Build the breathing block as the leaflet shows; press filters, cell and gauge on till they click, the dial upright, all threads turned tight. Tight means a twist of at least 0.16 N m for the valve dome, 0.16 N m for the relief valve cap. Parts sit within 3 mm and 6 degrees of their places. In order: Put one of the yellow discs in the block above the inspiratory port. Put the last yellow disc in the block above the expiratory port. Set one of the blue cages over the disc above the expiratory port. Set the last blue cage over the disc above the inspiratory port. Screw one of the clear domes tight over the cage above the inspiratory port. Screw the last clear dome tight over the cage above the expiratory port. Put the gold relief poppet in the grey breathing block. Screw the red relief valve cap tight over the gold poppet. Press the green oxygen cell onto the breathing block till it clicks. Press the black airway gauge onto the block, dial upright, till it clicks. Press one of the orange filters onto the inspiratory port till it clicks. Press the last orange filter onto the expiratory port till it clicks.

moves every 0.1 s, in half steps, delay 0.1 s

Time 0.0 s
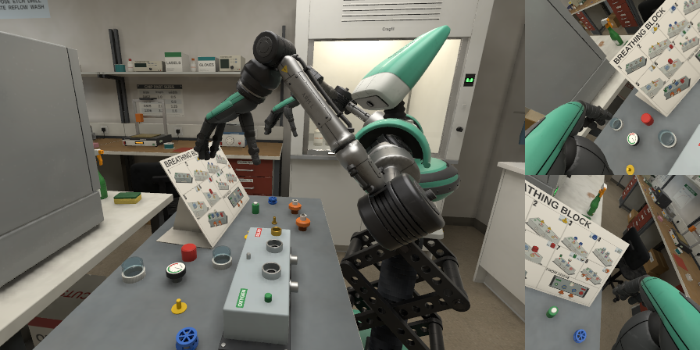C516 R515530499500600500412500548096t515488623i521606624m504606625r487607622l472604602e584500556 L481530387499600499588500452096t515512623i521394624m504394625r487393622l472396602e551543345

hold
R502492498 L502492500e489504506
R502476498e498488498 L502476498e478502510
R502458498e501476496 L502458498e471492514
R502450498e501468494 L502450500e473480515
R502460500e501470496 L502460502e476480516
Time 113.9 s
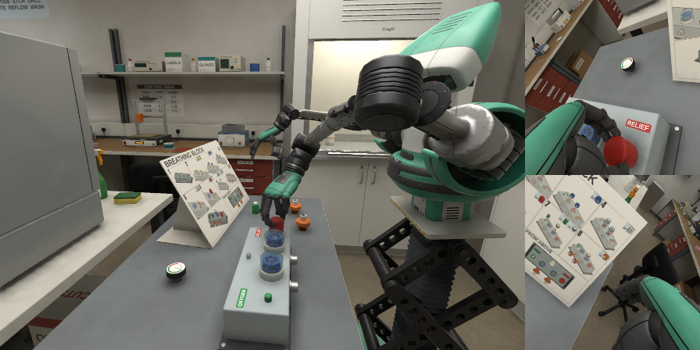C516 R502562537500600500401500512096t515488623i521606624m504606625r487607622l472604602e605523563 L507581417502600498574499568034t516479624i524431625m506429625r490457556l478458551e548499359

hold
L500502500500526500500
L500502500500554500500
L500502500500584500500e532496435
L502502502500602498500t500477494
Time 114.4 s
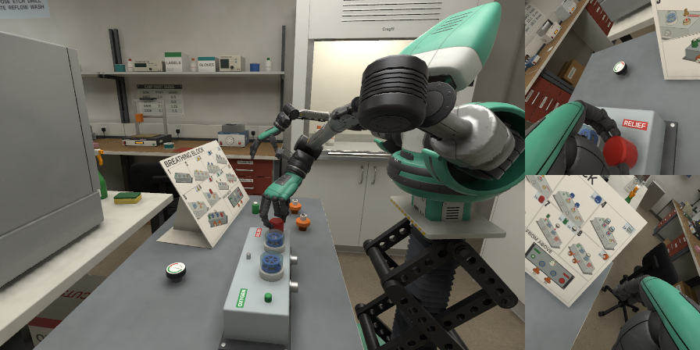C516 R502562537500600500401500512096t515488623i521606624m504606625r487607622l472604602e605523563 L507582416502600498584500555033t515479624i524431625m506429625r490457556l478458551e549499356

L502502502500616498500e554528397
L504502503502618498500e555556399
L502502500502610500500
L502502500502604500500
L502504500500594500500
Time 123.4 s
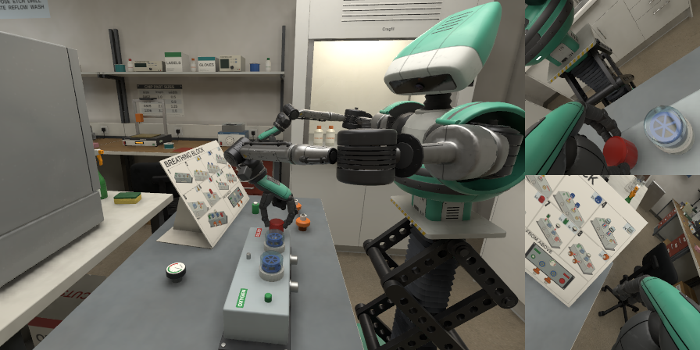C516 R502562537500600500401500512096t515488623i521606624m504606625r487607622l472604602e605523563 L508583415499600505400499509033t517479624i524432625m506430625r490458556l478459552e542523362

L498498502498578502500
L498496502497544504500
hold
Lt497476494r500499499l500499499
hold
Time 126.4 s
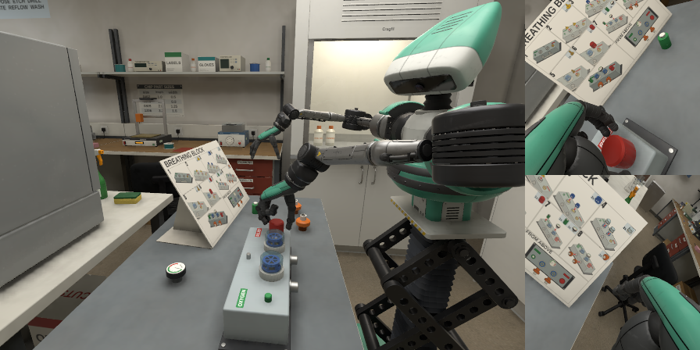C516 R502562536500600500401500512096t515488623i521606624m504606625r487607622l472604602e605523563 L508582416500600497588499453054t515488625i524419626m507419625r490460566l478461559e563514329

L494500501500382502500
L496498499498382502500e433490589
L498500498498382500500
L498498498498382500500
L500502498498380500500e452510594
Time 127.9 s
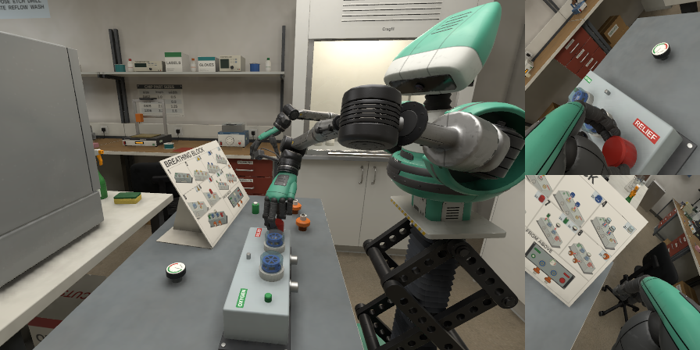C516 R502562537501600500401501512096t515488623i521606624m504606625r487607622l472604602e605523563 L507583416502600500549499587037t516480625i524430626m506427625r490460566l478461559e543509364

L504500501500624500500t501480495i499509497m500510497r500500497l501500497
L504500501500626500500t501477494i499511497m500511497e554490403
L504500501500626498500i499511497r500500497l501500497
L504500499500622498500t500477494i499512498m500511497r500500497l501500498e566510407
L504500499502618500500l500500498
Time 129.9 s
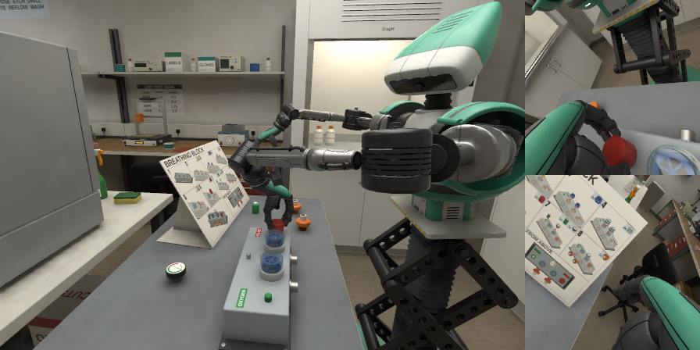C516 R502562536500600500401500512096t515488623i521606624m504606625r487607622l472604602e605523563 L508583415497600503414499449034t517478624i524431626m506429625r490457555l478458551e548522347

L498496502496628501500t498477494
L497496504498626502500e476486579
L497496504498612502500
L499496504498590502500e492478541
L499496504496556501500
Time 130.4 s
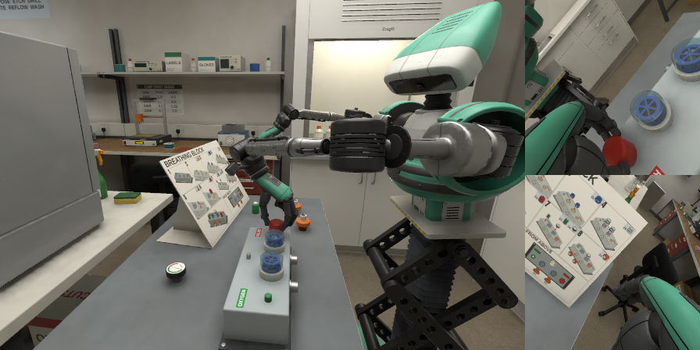C516 R502562536500600500401500512096t515488623i521606624m504606625r487607622l472604602e605523563 L508583415500600505411498546034t517478624i524430626m506429625r490457555l478458551e540521367

L501496504498526502500t497477494i498511497
L502496502
hold
L502496502498500502500
L502498500500500500500
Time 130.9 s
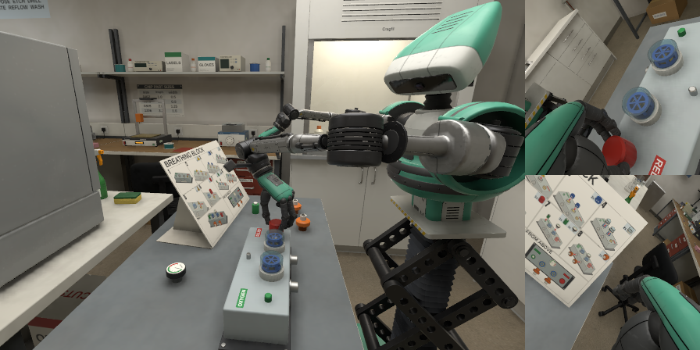C516 R502562536500600500401500512096t515488623i521606624m504606625r487607622l472604602e605523563 L507583415501600504421498561034t517478624i524430626m506429625r490457555l478458551e540519370

hold
Lt496477493
L502498502
Lt497482496i499508498m500508497
L503496505498498502500t500494499i500503499m500503499
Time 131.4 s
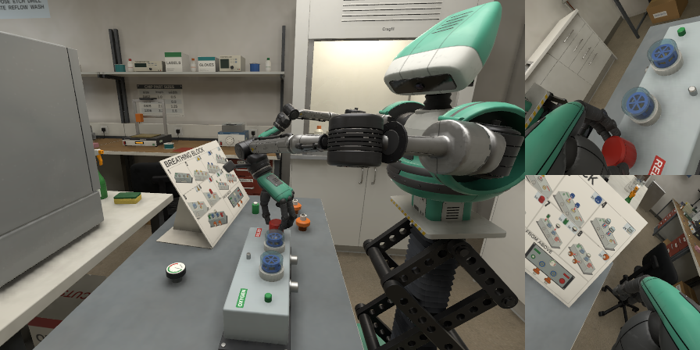C516 R502562536500600500401500512096t515488623i521606624m504606625r487607622l472604602e605523563 L507583415501600505421498561034t515478624i524431625m506429625r490457555l478458551e540519369

L503496505497494504500t501501500i500499500m500499500
L503496505498482502500t501501500i499499500
L502496502498464502500t500502500i499499500m500499500
L502498498498430502500t500502500i500498500m500498500e505510475
L502500498500398502500t499505500i500494500m500494500r500501502l500501501
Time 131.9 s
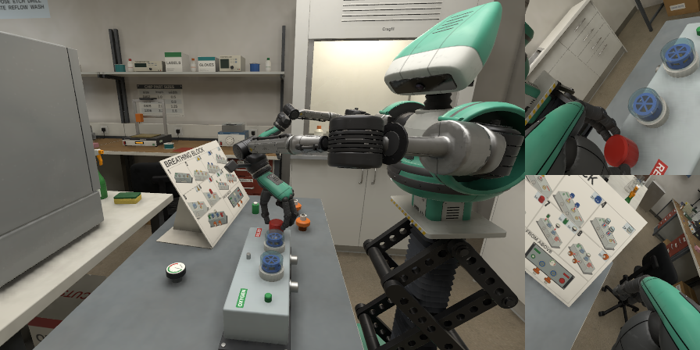C516 R502562537500600500401500512096t515488623i521606624m504606625r487607622l472604602e605523563 L508583416500600503412498547039t517481625i524428626m506427625r490457555l478458551e540520369

L502500498500380500500t499507500i500489500m500492500l501502504e520508433
L502500498502374500500i500492500r500500505l500501503
L504500499502374500500t499503500i500497500r500501504l501502505e540498404
L504500501502374500500r500501507l500500503
L504498501500376500500r500501505l500500503e556490405
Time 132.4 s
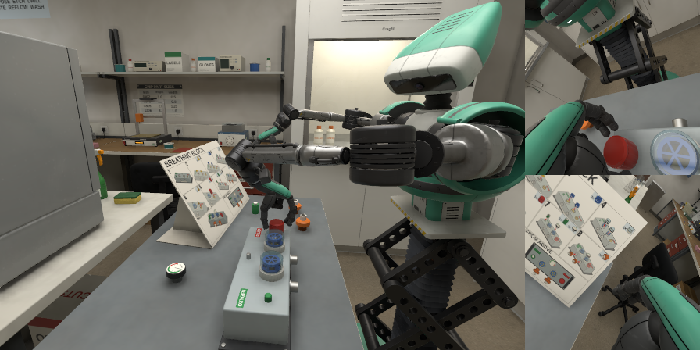C516 R502562537500600500401500512096t515488623i521606624m504606625r487607622l472604602e605523563 L508583416496600502415498448054t515488625i524418626m506419625r490459561l478460556e545522352

L504500501500376500500r500501503l500500502
L502500502502376500500r500500502
L502500502502380500500e562476433
L500498502502394502500r500500501l501500501
L502498502502408502500e534460472
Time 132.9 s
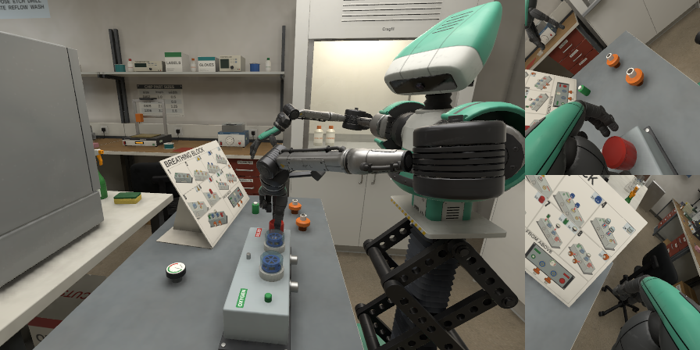C516 R502562537500600500401500512096t515488623i521606624m504606625r487607622l472604602e605523563 L508583416497600498502498400055t515488625i524419626m506418625r490460566l478460558e559519332

L502500502502418502500
L500500502500422500500l500501501
L500502502500422500500e505492497
L498500502500420500500
L498500500500414502500
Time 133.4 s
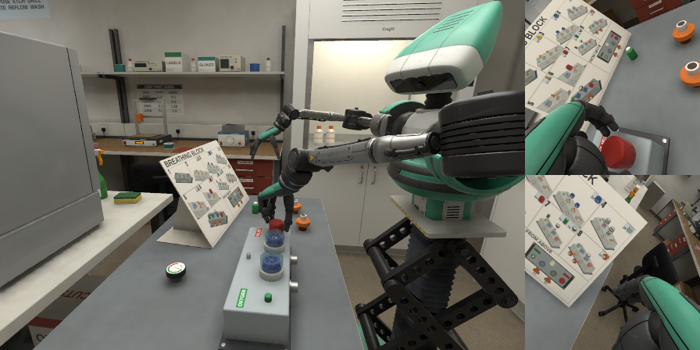C516 R502562537500600500401500512096t515488623i521606624m504606625r487607622l472604602e605523563 L509583417498600497566499425055t515488625i524419626m506418625r490460566l479461560e565511328

L496496501500406502500
L496498501500396502500
L496498501500386500500e441482572
L496500501500378502500
L496500499498374502500
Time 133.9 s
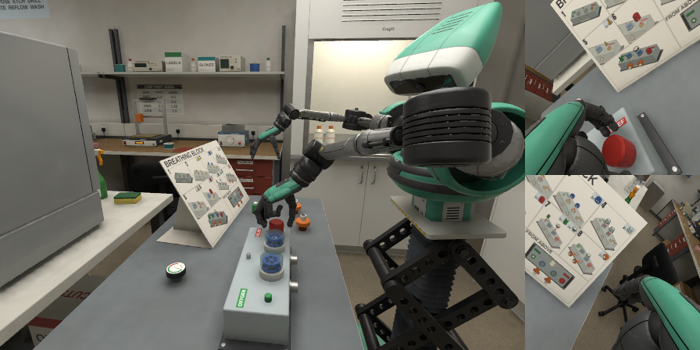C516 R503562536500600500401500512096t515488623i521606624m504606625r487607622l472604602e605523563 L508583417501600498600499501055t515488625i524419626m506418625r490460566l479461560e557510337

L496496499498374500500e441502600
L498498498498374500500
L500498498498382500500t500496500i500504500m500504500e462510588
L502502498498400498500t500495500i500505500m500505500e476498571
L500498500500426498500t500495500i500505500m500505500
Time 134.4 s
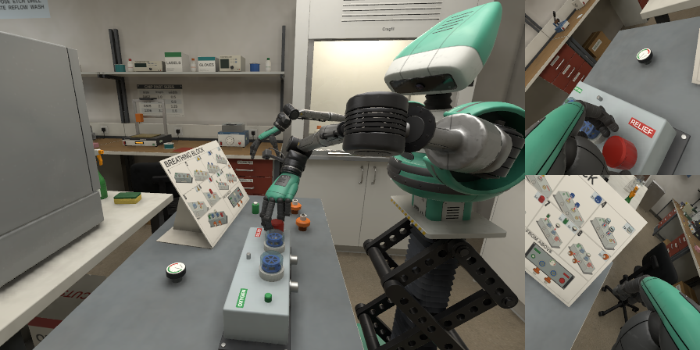C516 R503562537500600500401500512096t515488623i521606624m504606625r487607622l472604602e605523563 L507583416502600500549499587051t515486625i524421626m506420625r490460566l479461560e544511359

L500498498500460500500t500496500i500506500m500505500
L502500498500494500500t500496500i500506500m500505500
L502500498500530500500t500496500i500506500m500505500
L502500500500562498500t500495500i500506500m500502500
L502500502500594498500t500499500i500507500m500500499
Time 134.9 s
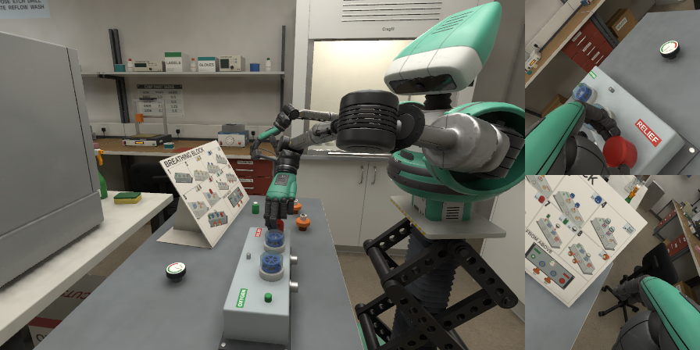C516 R502562537500600500401500512096t515488623i521606624m504606625r487607622l472604602e605523563 L507583416502600500538499592037t516481625i524429626m506427626r490460566l479461560e542510364

L502500502500614500500t500494499i499504499m500504499r500500499l500500499
L504502503500624500500t500485497i499508498m500508498r500500497l501500498e544484413
L506502501500626500500t501476494i498511497m500511497l501500497
L506500501500626500500i499512497r500500497
L506500501500624500500t501476493i498514496m500512496r500500497l501500497e565516409
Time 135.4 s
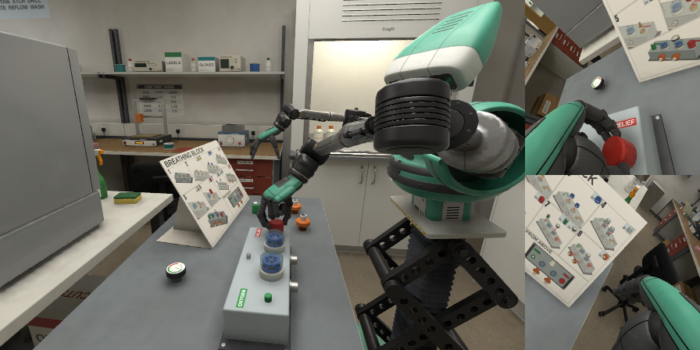C516 R502562537500600500401500512096t515488623i521606624m504606625r487607622l472604602e605523563 L508583417501600497598499518033t516478624i524431626m506429625r490460564l479461557e551507346

L504500499500616500500r500500497
L504500499502606498500r500500497l501499498
L504500499502596498500r500500497l500500498e535508466
L504500499502586498500
L502500498502580498500t501477494r500499497l500500498
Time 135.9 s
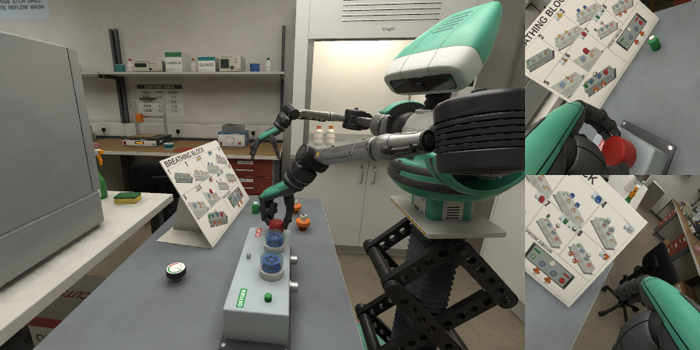C516 R502562537500600500401500512096t515488623i521606624m504606625r487607622l472604602e605523563 L508583417498600496573499432033t515478624i524431626m507429625r491460559l479461554e564511329

Re500498500 L502500500502580498500e499534494
L502498500500582500500e490558498
L502498500500584500500i499512497r499499499l500499499e480568508
L500498498500594500500e471564521
L500498498500610500500
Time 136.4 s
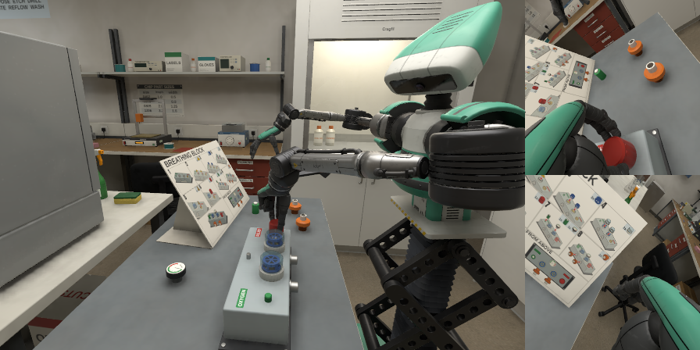C516 R502562536500600500401500512096t515488623i521606624m504606625r487607622l472604602e605523563 L509583416497600498513498401033t515479624i524432626m507429625r490459557l479460552e563520328

L500498498502622500500m499511497r500498499l500499499
L500498500502626500500e432512582
L498498500500616500500
L498496502498594500500
L500496502498564500500
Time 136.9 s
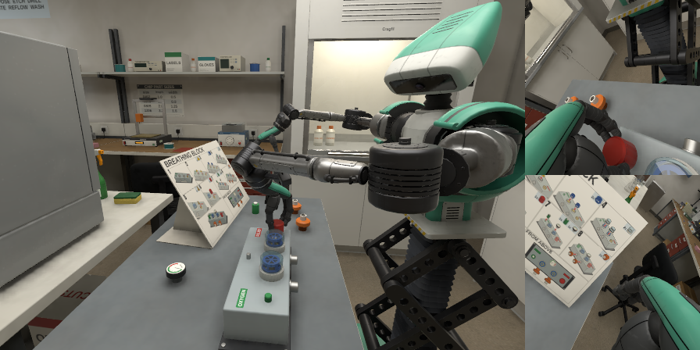C516 R502562536500600500401500512096t515488623i521606624m504606625r487607622l472604602e605523563 L508583415497600502424499435033t516479625i524432626m506430625r490457556l478459551e550527343

hold
L500498502500510502500
hold
hold
L500498502498504502500
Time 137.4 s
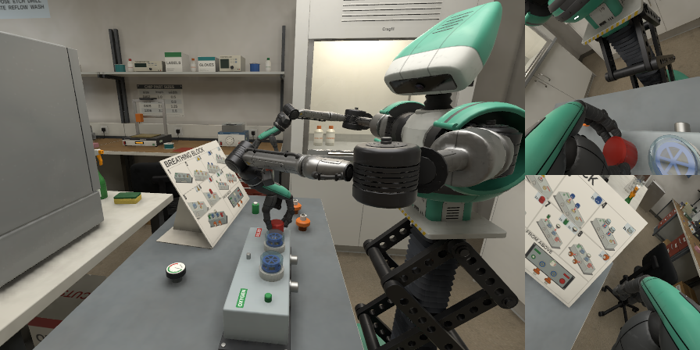C516 R502562536500600500401500512096t515488623i521606624m504606625r487607622l472604602e605523563 L508583415497600503412499452033t517479625i524432626m506430625r490457556l478459551e546528350

L500498502498508502500
L500496502498510502500
L500496502498512502500
L500498502498524502500t498476494l500499500e492490519
L500498502500540502500
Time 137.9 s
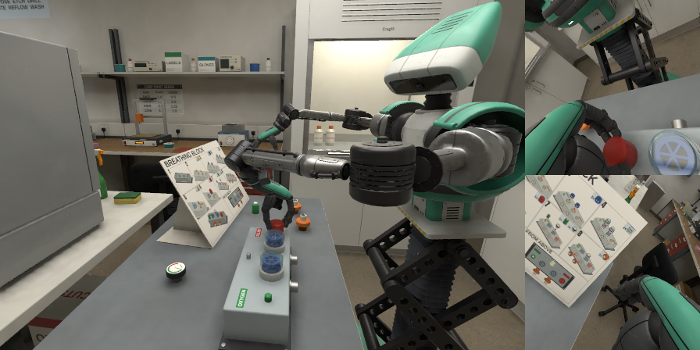C516 R502562537500600500401500512096t515488623i521606624m504606625r487607622l472604602e605523563 L508583415498600503409499459033t517479625i524432626m506430625r490457556l478459551e546528352

L498496502500548502500
L497498504498550502500
L497498504498552502500
L499498504498552502500e489488536
L499498504498552502500
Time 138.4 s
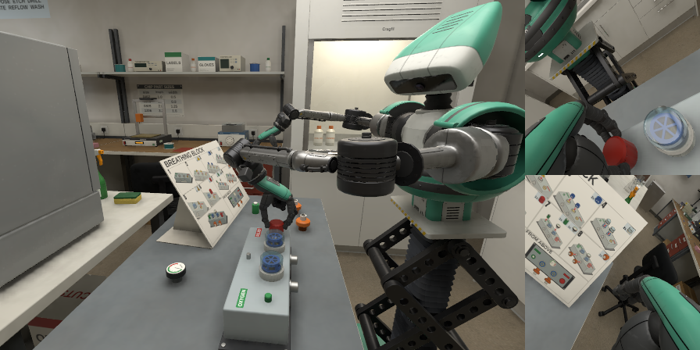C516 R502562536500600500401500512096t515488623i521606624m504606625r487607622l472604602e605523563 L508583415499600504400499499033t517479625i524432626m506430625r490457556l478458551e542528360

L498496502498552502500e491470533
L498498502498552502500t495476493
L498498502497552504500e494468527
L498498502497552504500e494468527
L498498502500550502500t492476493i498514496
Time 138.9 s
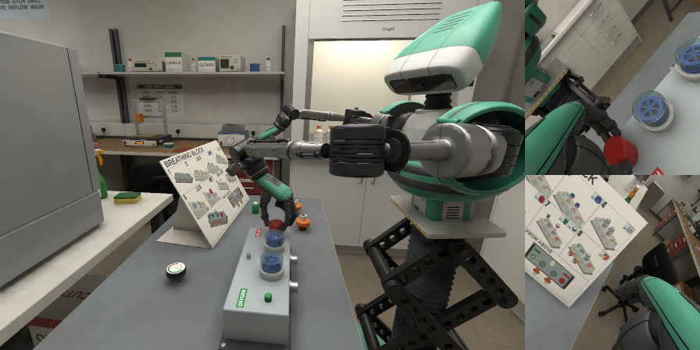C516 R502562537500600500401500512096t515488623i521606624m504606625r487607622l472604602e605523563 L508583415500600504409499541033t520478625i524431626m506431625r490457556l478458551e540523367

L498496502500534502500
hold
L502500500500498500500t489477493m501510496
hold
Lt488477493
